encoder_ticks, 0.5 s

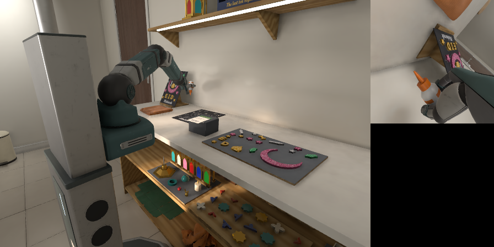R joints -30 64 55 -14 -102, 836 399 176, 99 -12 -10, 8 94 -32, 8, tips 16 31 124, 22 55 125, 5 55 124. Torso joints 615. Base. Camera -226 -625 379, 65 69 -32, 72 -69 -2
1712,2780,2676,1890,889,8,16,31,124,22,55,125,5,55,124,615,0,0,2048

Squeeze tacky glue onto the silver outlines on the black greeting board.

1710,2780,2676,1890,890,0,18,45,120,20,45,122,5,52,123,615,-19,-2,2215
